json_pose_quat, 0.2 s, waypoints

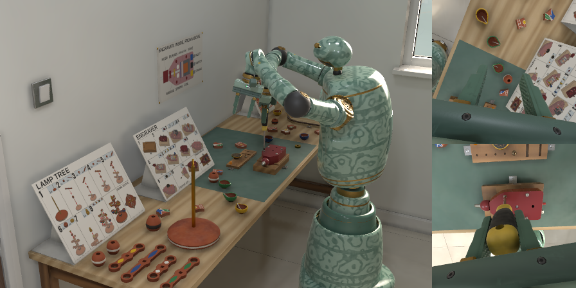R 407 -14 232, 6 0 -100, -8 -100 0, 31. L 455 332 375, 20 18 -96, 98 -1 20, 48. Base. Camera 117 2371 1079, 20 -91 -38, -98 -21 1
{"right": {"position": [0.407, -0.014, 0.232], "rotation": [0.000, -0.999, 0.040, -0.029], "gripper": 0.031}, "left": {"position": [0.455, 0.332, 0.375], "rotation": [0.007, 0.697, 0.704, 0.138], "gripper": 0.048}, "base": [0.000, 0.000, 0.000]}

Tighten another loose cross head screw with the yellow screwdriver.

{"right": {"position": [0.406, -0.014, 0.229], "rotation": [-0.004, -0.959, 0.282, -0.023], "gripper": 0.000}, "left": {"position": [0.455, 0.332, 0.374], "rotation": [0.009, 0.697, 0.705, 0.134]}}
